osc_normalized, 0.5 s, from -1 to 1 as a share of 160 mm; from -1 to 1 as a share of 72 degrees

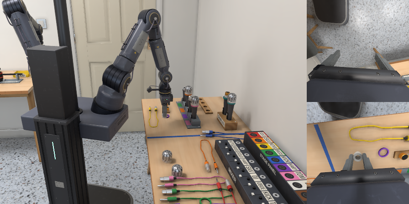R 275 -396 76, 0 0 -100, 94 33 0, 29. L 337 427 287, 0 0 -100, 0 100 0, 110. Base. Camera -1109 -692 734, 89 23 -38, 25 -97 0

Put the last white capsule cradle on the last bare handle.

[0.625, -0.146, 0.331, 0.000, 0.000, 0.000, 0.70, 0.000, 0.000, 0.000, 0.000, 0.000, 0.000, -1.00, 0.000, 0.000, 0.000]
